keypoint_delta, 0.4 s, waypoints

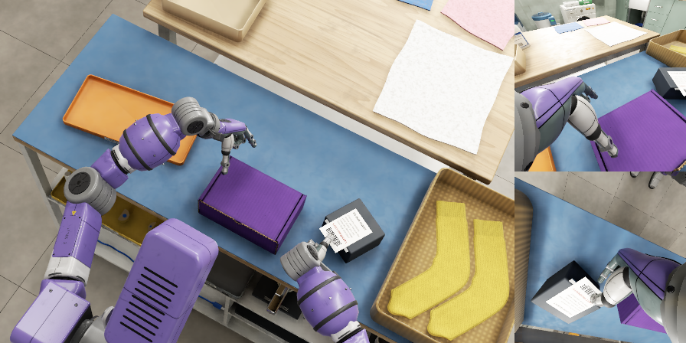R 294 1702 674, 57 35 74, -32 93 -19, 15, tips 16 25 125, 15 68 126, 7 43 74, -10 40 66. L 72 1639 877, 25 88 -39, -63 -16 -76, 72, tips 15 12 123, 15 -106 124, 6 -44 74, -10 -40 66. Base. Camera 2560, 6 89 45, 100 -7 0

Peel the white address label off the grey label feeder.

R511500506498504499501496501t500500500i500500500m500500500r500501499 L500500500497500496503501503t500500500i500500500m500500500r500500500 B500500500
